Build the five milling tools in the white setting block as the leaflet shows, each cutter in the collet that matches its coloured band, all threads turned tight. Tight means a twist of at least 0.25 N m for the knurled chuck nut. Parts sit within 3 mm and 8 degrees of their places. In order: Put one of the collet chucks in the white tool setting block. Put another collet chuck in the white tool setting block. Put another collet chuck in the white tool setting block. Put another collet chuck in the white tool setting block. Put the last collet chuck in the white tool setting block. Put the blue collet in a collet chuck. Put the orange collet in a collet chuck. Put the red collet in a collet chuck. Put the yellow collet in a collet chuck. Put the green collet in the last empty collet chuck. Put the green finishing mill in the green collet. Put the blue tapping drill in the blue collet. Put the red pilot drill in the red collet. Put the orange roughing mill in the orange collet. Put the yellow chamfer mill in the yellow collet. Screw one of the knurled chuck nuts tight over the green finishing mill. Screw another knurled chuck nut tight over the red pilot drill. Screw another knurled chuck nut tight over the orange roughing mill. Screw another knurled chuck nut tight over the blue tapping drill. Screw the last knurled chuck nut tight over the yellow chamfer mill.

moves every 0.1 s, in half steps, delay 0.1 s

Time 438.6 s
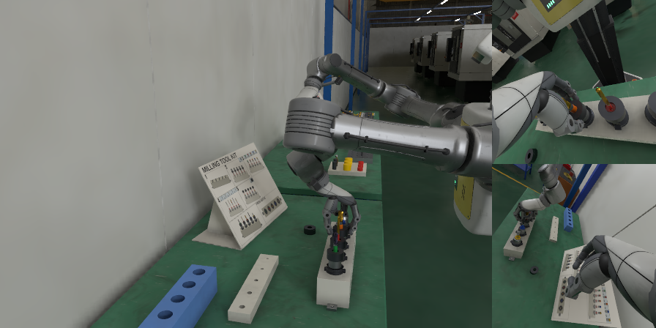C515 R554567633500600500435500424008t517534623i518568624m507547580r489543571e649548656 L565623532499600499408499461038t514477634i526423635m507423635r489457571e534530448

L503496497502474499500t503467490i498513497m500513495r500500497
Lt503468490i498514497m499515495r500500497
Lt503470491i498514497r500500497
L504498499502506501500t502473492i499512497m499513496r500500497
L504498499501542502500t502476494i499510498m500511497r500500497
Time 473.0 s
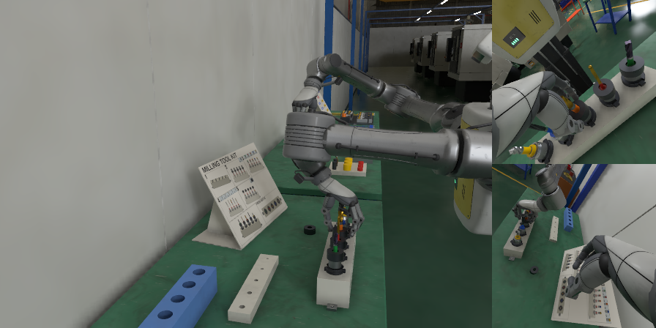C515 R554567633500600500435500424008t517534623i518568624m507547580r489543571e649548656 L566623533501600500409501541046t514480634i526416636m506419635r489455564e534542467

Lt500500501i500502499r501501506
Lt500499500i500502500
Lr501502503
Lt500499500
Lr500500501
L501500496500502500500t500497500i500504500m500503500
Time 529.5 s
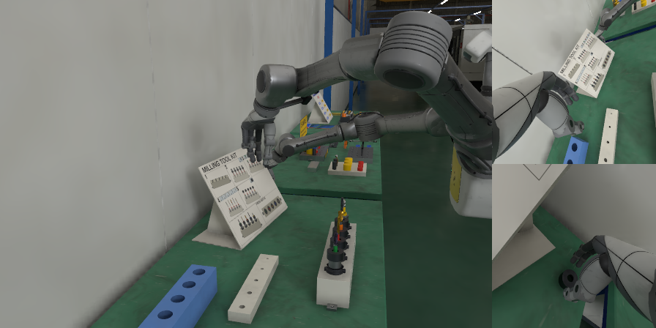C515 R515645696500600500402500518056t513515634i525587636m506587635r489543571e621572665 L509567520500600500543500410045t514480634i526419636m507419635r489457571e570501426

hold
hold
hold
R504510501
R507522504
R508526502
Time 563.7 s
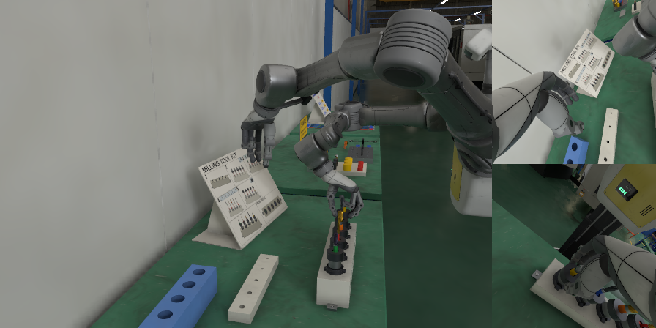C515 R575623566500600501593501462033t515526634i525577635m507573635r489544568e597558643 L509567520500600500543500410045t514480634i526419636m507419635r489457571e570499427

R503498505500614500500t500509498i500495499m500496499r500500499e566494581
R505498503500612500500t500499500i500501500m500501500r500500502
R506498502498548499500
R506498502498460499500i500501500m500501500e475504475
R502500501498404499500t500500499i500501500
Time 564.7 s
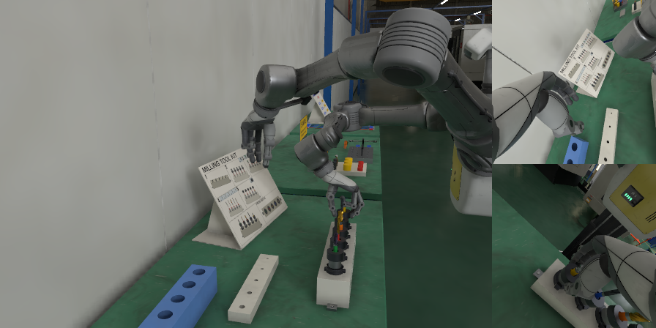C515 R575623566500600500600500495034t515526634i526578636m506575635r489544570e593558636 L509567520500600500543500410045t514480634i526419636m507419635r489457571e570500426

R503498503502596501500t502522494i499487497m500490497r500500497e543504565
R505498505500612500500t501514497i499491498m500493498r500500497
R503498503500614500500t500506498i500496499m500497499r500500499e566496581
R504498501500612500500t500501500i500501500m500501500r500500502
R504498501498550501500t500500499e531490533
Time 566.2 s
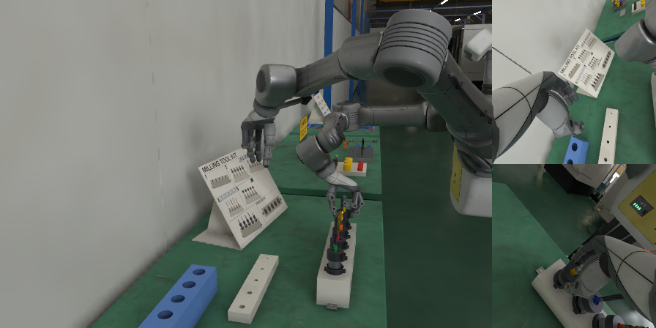C515 R575623566500600499600500506034t515526634i526577635m506575635r489543567e591557634 L509567520500600500543500410045t514480634i526419636m507419635r489457571e570499426

R501498502502532501500t501514497r500500497
R501498502502576501500t501514497r500501497
R503498503500606500500t501513498m500494499r500501497e547502572
R503498503498614499500t501511498i499494499m500495499
R503498503498614501500t500505499i499498499m500498499r500499500e566494581
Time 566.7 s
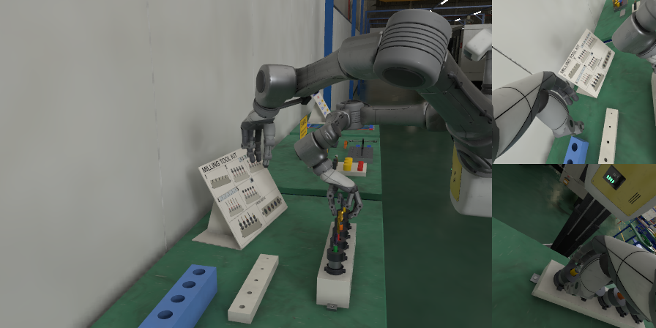C515 R575623566500600501583501444034t514525634i526577636m506575635r489544562e600557647 L509567520500600500543500410045t514480634i526419636m507419635r489457571e570499426

R504498501498610501500t500501500i500501500m500500499r500499502
R504498501498548499500t500500499m500501500
R504498501498462499500t500500499i500501500m500501500
R502500499498406499500i500501500m500501500e441510433
R501498496500388500500t500499500i499499500m501501500r500500505
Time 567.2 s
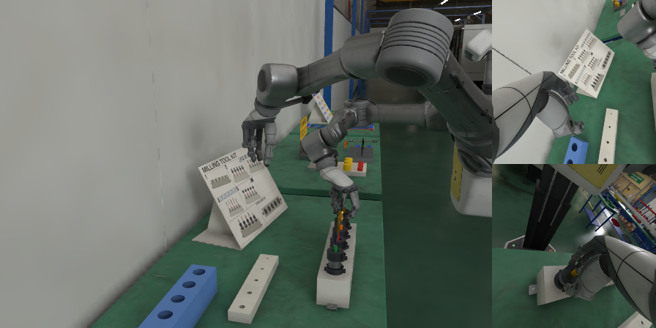C515 R575623567500600500576500435038t514524634i526579635m506577635r489544564e602557650 L510567520500600500543500410045t514480634i526419636m507419635r489457571e570500426

R501498496500386500500t500501500m501500500r500500507
R504498499500390500500t501514498i499492499m500494499r500500504e446498420
R504498501502452501500t502526493i499486496m500487496r500501498
R503496503504540501500t503532490i498482495m499485495r500500497
R503498505502596501500t502527491i498484496m500488496r500500497
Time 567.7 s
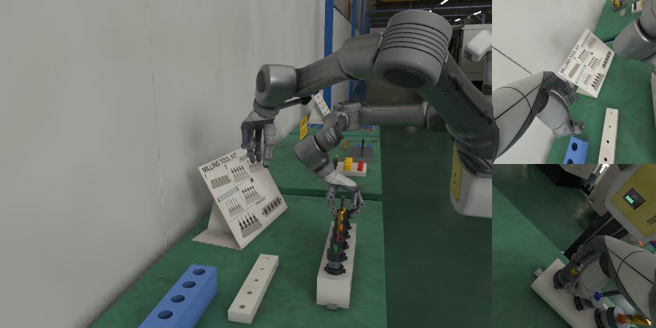C515 R575624566500600500598500480033t515527634i526577635m507575634r489544567e594557639 L509567519500600500543500410045t514480634i526419636m507419635r489457571e570500426

R503498505500610500500t502523493i498487497m500490497r500500497e557502577
R503496503500614500500t501511498i500494499m500496499r500500499
R506498502500612500500t500499500i501500500m500501500r500500501e569488578
R506498502498548501500i500501500
R506496502498460501500m500501500
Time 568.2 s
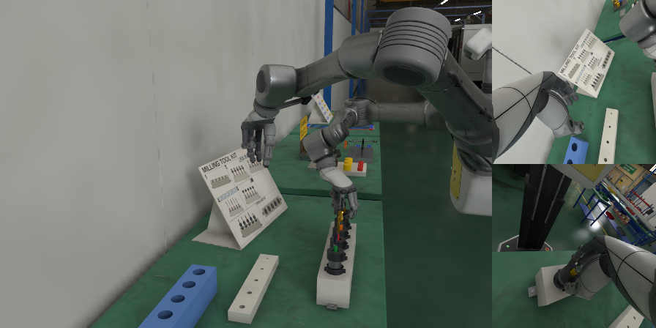C515 R575623566500600501551501414036t514524634i526578635m507576635r489544567e608556656 L510567520500600500543500410045t514480634i526419636m507419635r489457571e570500426

R502498499498406499500t500501500i500502500m500501500e441512433
R499498498501390498500t500500501i499499500m500501500r500500505
R501498498500386500500t500501500e437500416
R504498499500388500500t501512498i499494499m500495499r500500502
R506498502502450501500t502522494i499488497m500490497r500500497
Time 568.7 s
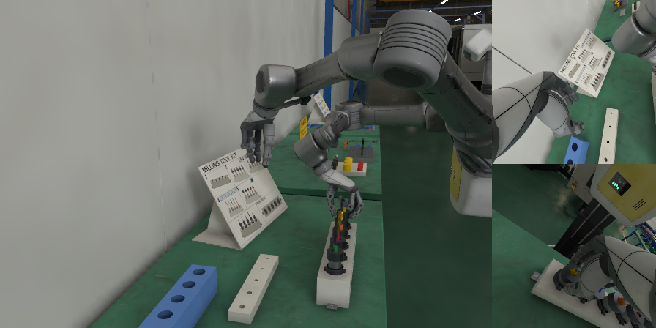C515 R575623566500600499599500490037t514525634i525579635m507577635r489544571e593558637 L509567520500600500543500410045t514480634i526419636m507419635r489457571e570500426

R504498501502540501500t502526492i499487497m500488496e513500520
R503498503502596501500t502524493m500490497r500500497
R503498503500612500500t501519495i499491498m500493498r500500497e555494576
R504496501500614500500t500508498i499496499m500497499r500500499
R504496501500610500500t500499500i500501500m500501500r500500502
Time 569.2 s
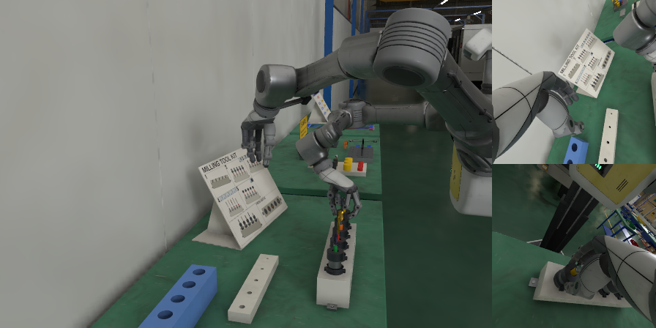C515 R575624566500600501569501428034t515526634i526577635m507575634r489544566e603556651 L509567520500600500543500410045t514480634i526419636m507419635r489457571e570500426

R504496501498548501500
R504498501498460501500i500501500m500501500e477508476
R502500499498404499500t500500499i500501500m500501500
R499498496500388500500t500501500i499500500m500501501r500500503e432504418
R501498496500386500500t500500501i499497500
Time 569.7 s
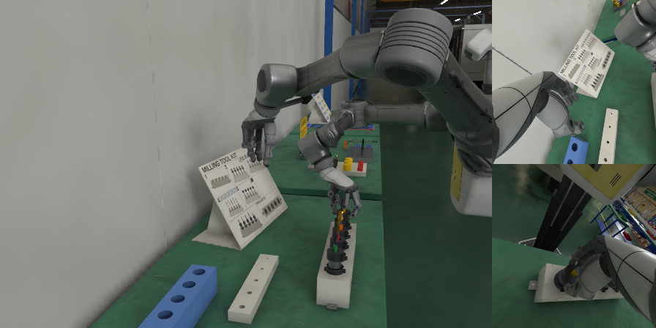C515 R575624566500600500587500452038t514524634i526579635m507578635r489544569e599557645 L509567520500600500543500410045t514480634i526419636m507419635r489457571e570500426

R504496499502388501500t501509499m500497500r500500501
R504496501502452501500t502521495i499490498m500490497r500500497e475496460
R503498503502540501500t503530490i498485496m500486495
R503500505502596501500t502526492i498486497m500489496r500500497
R505498505500610500500t502522494i499488497m499491497r500500497e557502577
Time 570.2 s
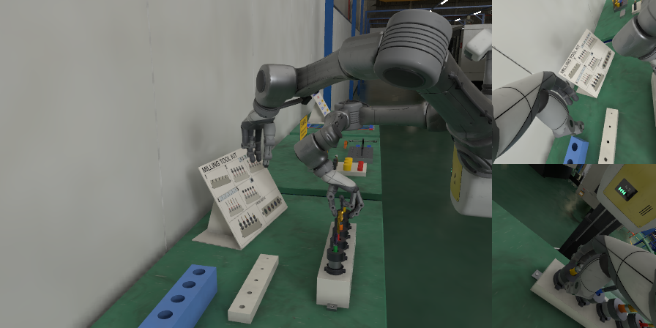C515 R574623566500600501592501461033t515527634i525577635m507575634r489544568e597558643 L509567520500600500543500410045t514480634i526419636m507419635r489457571e570500427

R505498503500612500500t501510498i500495499m500496499r500500499
R506498502500612500500t500499500i500501500m500501500r500500502e567486575
R506498502498548499500
R506498502498460501500i500502500m500502500
R502498499498404501500t500501500i500502500e442512435
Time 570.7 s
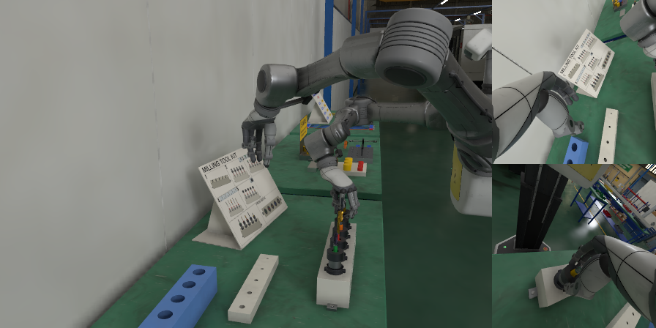C515 R575623567500600501562501421037t514524634i526579635m507577635r489544569e605557653 L510567520500600500543500410045t514480634i526419636m507419635r489457571e570499426

R499498496500388500500i500501500m500501501r500500502
R501498496501386498500t500501500i500496501m500501501e436504413
R504498499502390501500r500500502
R504498501502452501500t500502500i499500500m500499500
R504498501502540501500t501513497i499497498m500494498r500500499e514496524
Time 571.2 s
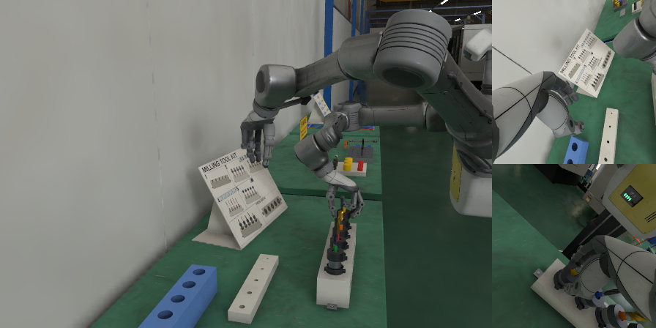C515 R575623566500600500600500494038t514524634i526578636m507579636r489544571e593558636 L509567519500600500543500410045t514480634i526419636m507419635r489457571e570500426

R503498505502594501500t502521495i499493498m500490497r500500497
R503498505500610500500t502519495
R503498503500614500500t500508499i500497500m500498500r500500499e566496581
R505498503500612500500t500498500i499500500m500502500r500500502
R508496502498548499500t500498500i499501500m500503500e532494535
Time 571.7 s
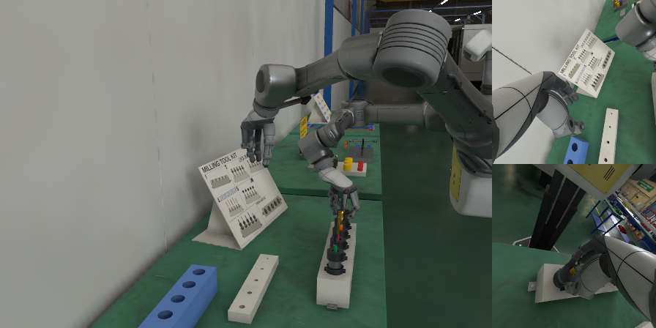C515 R574623566500600502554501416035t515526634i526579635m507576635r489544569e607556654 L509567520500600500543500410045t514480634i526419636m507419635r489457571e570499426

R508498502498460501500t500498500m500503500r500500502e477506476
R501498498498406501500t500499500i500502500e442510435
R499500496500390500500t500501500i500499500
R501500496500386500500i500496500m500496500
R504498499502388501500t501510498i500496499m500497499e445498418
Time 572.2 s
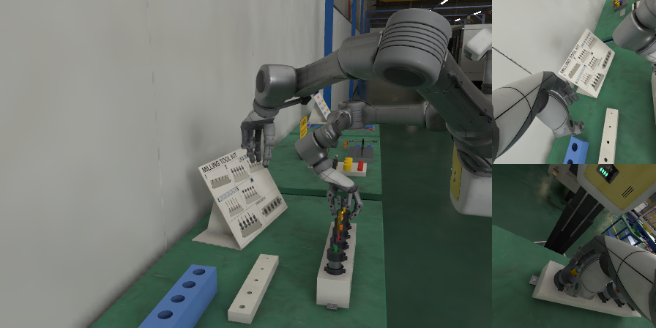C515 R575624566500600499596500470039t514524634i525579636m507578635r489544571e596558641 L509567520500600500543500410045t514480634i526419636m507419635r489457571e570499426

R504496501502452501500t502522495i499490498m500491498r500500497
R503496503502540501500t503532490i499485497m499487496
R503498505502594501500t502527491i498486497m499488496r500500497e542502562
R505498505500610500500t502522494i498488497m500491497r500500497
R503498503500486500500t501510498i498495499m501497499r500500499e492502490
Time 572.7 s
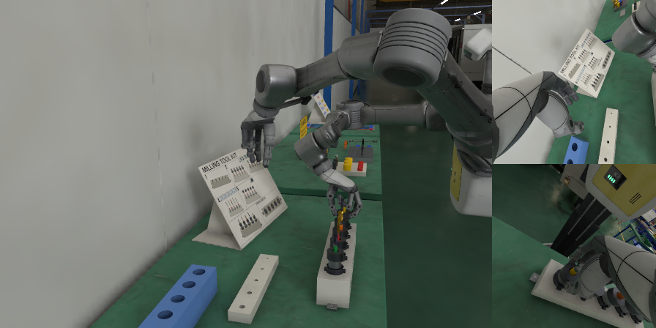C515 R574623566500600501583501445033t515527634i527578635m506575634r489544567e600557647 L509567520500600500543500410045t514480634i526419636m507419635r489457571e570499426

R504498501t500501500i499501500m501501500r500500502
Rt500499500m501501500r500500502
R502500499500500500500i500501500
Rt500499500i500501500m500501500
R505498505i499500500m500501501r500500503
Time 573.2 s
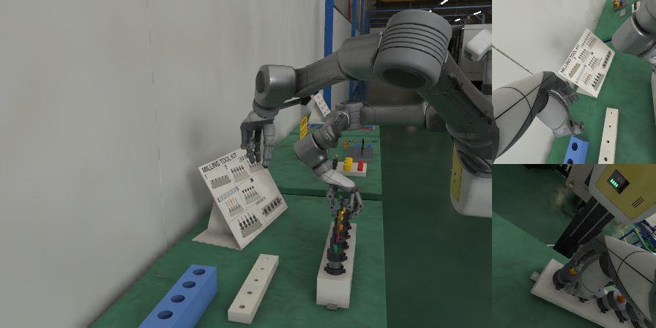C515 R574623566500600500595500468037t514525634i526580635m507577634r489544569e596558641 L509567520500600500543500410045t514480634i526419636m507419635r489457571e570500426

R505498505t501509498i499495499m500498500r500500502
R507496506t502518496i499491498m500493498r500501498
R507496506500502500500t502518496r500500497
Rt502520495i499492498m500491497r500500497
R505498503500508500500t502523494i499490499m500489497r500500497
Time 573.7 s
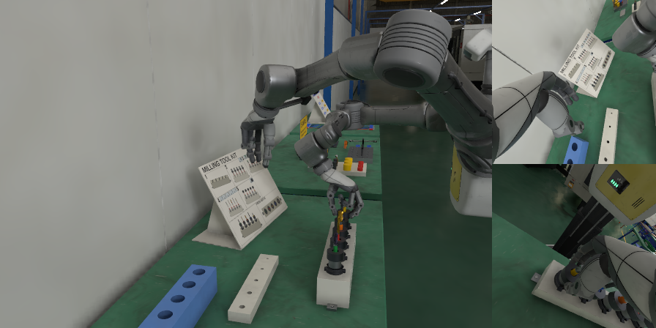C515 R575623567499600500594501467035t515526634i525577635m507577635r489544568e597558643 L509567520500600500543500410045t514480634i526419636m507419635r489457571e570500426

R505500503500514500500t502526492i499489498m499487496
R505500503500522500500t503530490i499487497m499486495r500500497
R506500502500530500500t503533488i498486496m499485494r500501497
R506500502500536500500t503535488i498485496m500484494
R505500503498536499500t503534488r500501497
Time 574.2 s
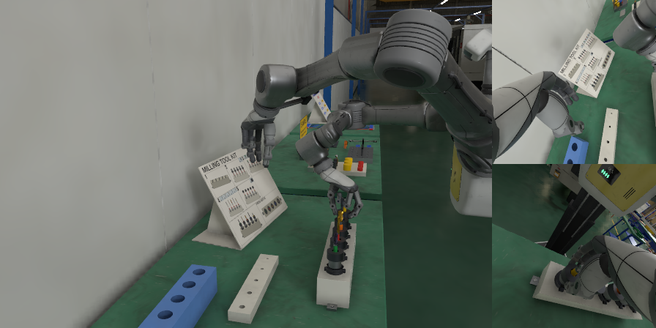C515 R575623567499600501585501447033t515527634i526576635m506576634r489545563e600558647 L509567520500600500543500410045t514480634i526419636m507419635r489457571e570500426

R503500503498526499500t503534488m500485495
Rt503534487r500501498
R504500501t503534487
Rt503534488r500501499
Rt503533488
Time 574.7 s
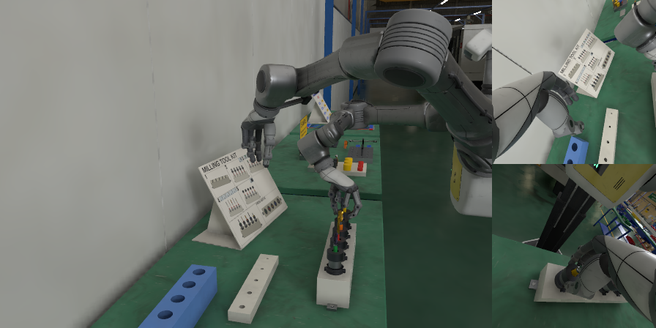C515 R575623567500600500579500439032t515527634i527576635m507576635r489546560e602558649 L509567520500600500543500410045t514480634i526419636m507419635r489457571e570500426

Rt503533488
Rt503529490i497488497m500486495
Rt501513497i499495499m500494498
Rt500499500i500501500m499500500
Rm500501500
Ri500501500m500501500
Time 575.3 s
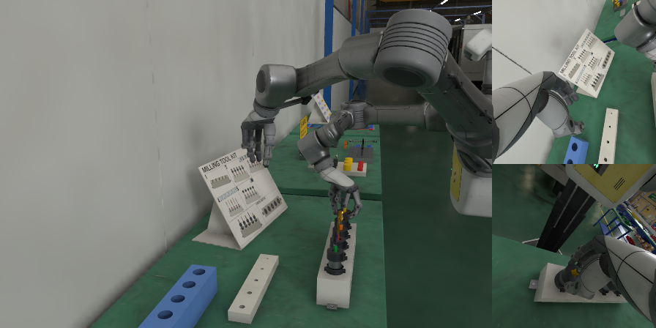C515 R575623567500600500579500439036t514525634i527576635m506577635r489546560e602559649 L509567520500600500543500410045t514480634i526419636m507419635r489457571e570500426

Rt500501500i500502500
Rt500499500i500503500m500502500
Rt499495499i500505500m500506500r500499502
Rt499495499i499504500r500499506
Ri499501500m500503500r500499506
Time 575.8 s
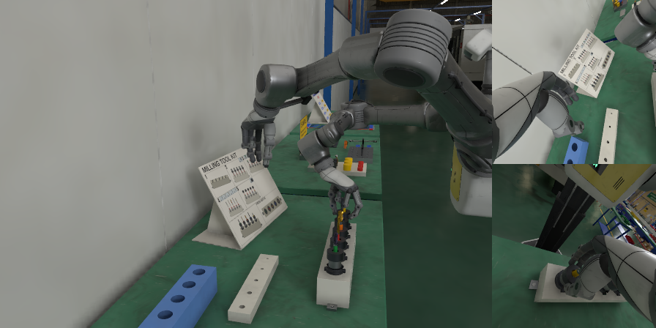C515 R575624567500600500578500438043t514521634i527580635m507582635r489546561e602559650 L509567520500600500543500410045t514480634i526419636m507419635r489457571e570500426

Rt500500501m500499500r500499506
Rm500498500r500499505
Rm500498500r500499505
Rr500499503
hold
